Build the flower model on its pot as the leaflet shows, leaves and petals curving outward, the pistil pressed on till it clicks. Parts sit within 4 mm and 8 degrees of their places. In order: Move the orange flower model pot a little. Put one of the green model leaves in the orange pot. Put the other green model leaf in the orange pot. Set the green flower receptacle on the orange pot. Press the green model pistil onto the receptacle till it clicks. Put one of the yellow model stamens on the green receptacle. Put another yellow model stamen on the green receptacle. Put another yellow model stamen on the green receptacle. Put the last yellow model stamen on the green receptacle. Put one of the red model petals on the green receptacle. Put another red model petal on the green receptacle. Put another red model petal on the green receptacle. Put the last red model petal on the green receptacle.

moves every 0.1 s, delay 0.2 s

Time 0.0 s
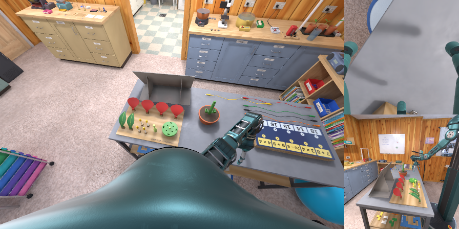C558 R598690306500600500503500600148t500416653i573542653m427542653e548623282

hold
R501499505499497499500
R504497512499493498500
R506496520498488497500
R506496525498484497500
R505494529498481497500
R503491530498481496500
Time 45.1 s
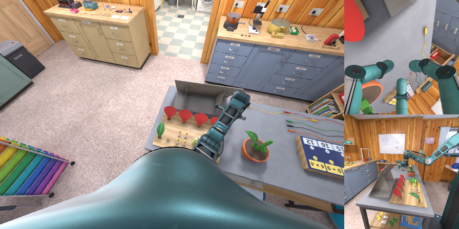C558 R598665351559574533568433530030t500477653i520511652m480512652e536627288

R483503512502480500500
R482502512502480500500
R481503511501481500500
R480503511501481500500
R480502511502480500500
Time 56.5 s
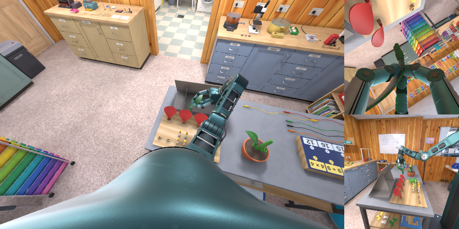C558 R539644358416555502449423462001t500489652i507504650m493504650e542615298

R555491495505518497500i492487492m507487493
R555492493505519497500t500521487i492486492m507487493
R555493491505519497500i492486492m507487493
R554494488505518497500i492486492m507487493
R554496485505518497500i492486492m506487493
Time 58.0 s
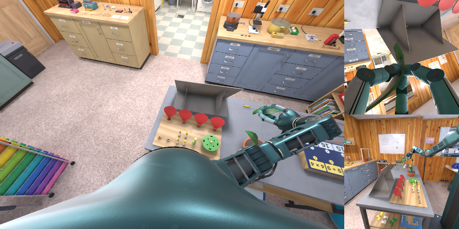C558 R620637337464550579426434509001t500489652i507504650m493504650e568610270

R528510453499514503500i493486492m505487494
R519513451497512504500t500521486i493486493m505487494
R511517451494510504500i493486493m505487494
R502523455492507505500i493486493m505487494
R495526463491504505500i493486493m505487495
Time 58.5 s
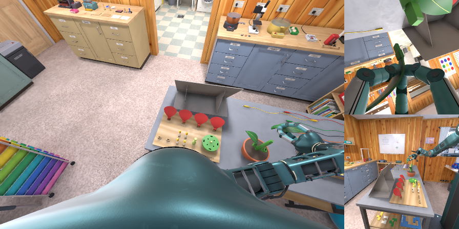C558 R638642312485550585435430530001t500489652i507504650m493504650e570611255

R492529474492501504500i493486493m505487495
R493528485494500502500i493486493m505487495
R495526493i493486493m505487494
R498520498t500522487i494486493m505487494
R499511500i494486493m505487494
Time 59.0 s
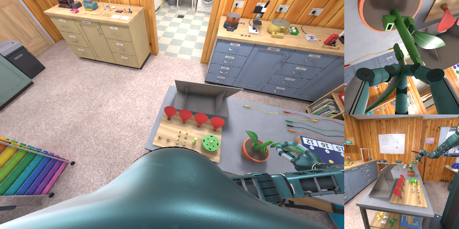C558 R636656297486560579441431542001t500489652i507504650m493504650e568615251

Ri494486493m505487494
R500500500499500500500i494486493m505487494
Ri494486493m505487494
Ri494486493m505487494
R500500500i494486493m505487494
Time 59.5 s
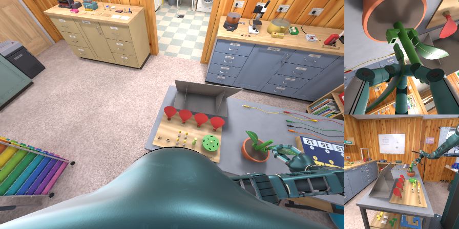C558 R636660296486560579441431542001t500489652i507504650m493504650e568616251

R500502500i494486493m505487494
R500504500501500501500i494486493m505487494
R500504500i494486493m505487494
R500504499i494486493m505487494
R500504500i494486493m505487494
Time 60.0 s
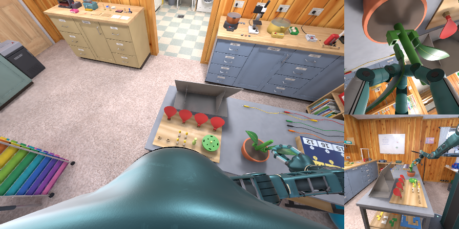C558 R636662296485560579442430542001t500489652i507504650m493504650e568615251

R500505500i494486493m505487494
R500504500i494486493m505487494
R500504500i494486493m505487494
R499503500i494486493m505487494
Ri494486493m505487494
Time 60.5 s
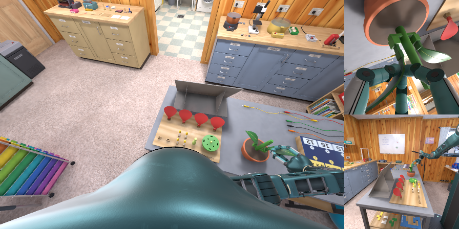C558 R636664296485560579442430542001t500489652i507504650m493504650e568615251

Ri494486493m505487494
R500500500i494486493m505487494
Ri494486493m505487494
Ri494486493m505487494
R500502500i494486493m505487494
R500504500i494486493m505487494
R500505500i494486493m505487494
R500505500t500517490i495490495m504490496
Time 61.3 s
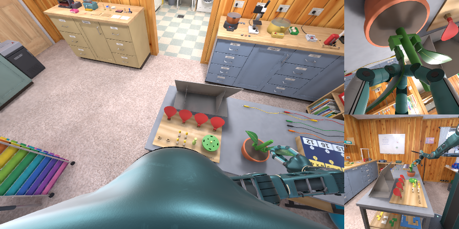C558 R636665296485560579442430542001t500489652i507504650m493504650e568615251

Rt500506497i498496498m501497498
Rt500499500i501500500m499500500
Rt500499500i501501500m499501500
Rt500499499i502501500m498501500
Rt500499499i502501500m498501500
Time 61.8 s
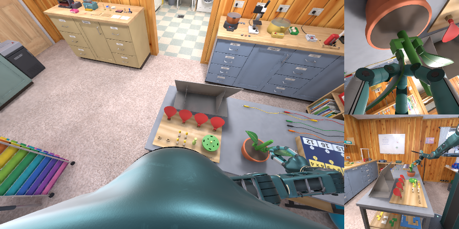C558 R636666296485560579442430542004t500487653i508504651m492504650e569615251

Rt500495500i506503501m494504501
Rt500489500i512507501m490506502
Rt500491500i510506501
Rt500496500i506504501m494504501
R500500499m497502501
